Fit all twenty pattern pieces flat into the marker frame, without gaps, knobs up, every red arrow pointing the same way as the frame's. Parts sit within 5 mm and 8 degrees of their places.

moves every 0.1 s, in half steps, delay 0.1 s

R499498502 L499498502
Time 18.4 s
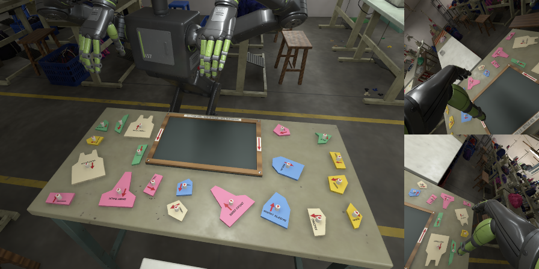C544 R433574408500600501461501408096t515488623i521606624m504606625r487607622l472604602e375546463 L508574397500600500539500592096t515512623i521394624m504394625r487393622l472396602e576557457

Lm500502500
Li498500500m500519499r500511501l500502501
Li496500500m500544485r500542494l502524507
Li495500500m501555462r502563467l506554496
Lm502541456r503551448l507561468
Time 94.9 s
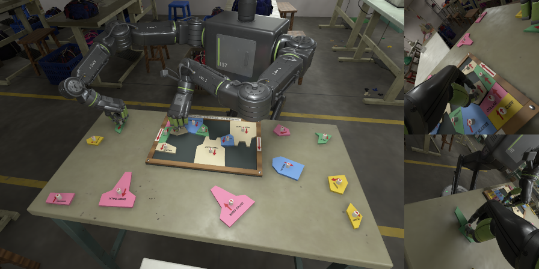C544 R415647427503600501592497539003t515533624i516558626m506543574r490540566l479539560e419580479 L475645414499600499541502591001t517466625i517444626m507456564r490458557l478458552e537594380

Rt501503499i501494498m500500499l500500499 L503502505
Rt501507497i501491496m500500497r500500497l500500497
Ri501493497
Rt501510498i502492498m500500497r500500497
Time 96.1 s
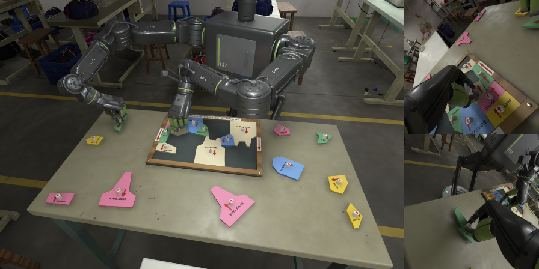C544 R415644427502600501592497539001t515534625i517556626m506544566r490541559l478540554e419578479 L475646415500600500541501591006t516469625i517440626m507456564r490458557l478458552e536592380

R597460468500502500500 L531464476500514500500t500503500i499495500m500500504r500503504l500501503e541478467
R618482460 L558474451500526500500t499499500m500500502r500502503e583482444
R629492456500502498500 L585482427500540502500m500500502r500500502l500500502e635484428
R628498458500504498500 L605494416502548501500m500500502r500500502e678490429
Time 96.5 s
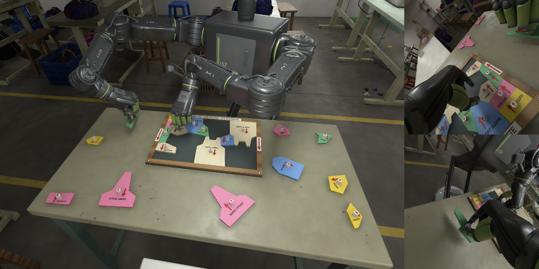C544 R434636421502600501593498538002t515533625i516556626m506545565r490541557l478541552e420572479 L481640409500600499551501586015t515475625i516432626m507456569r490461562l478460555e546587373

R626498460 L616496418502552500500m500500502r500500502e704494450
R624496461498504499500 L615496422500552500500m500500502r500500502l500500502e713496480
R620498462 L614498427500552502500m500500502e721504511
R620496462500504498500 L614496428500552502500m500500502r500499501
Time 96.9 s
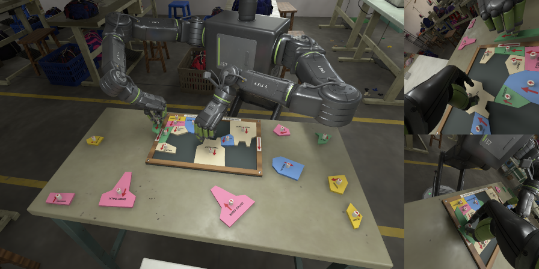C544 R461636412502600501593498536002t515533625i516556626m506545565r490541557l478541552e424570470 L504639391500600500579500561014t515474624i515432626m507457571r490461564l478461557e588585363

R616496463 L609496434500548502500m500500502r500499501l501500501
R605502468 L603502442500546500500m500500502l501500501
R599500467498502499500 L598496447499544502500
R597498468498504499500 L597496451499542502500
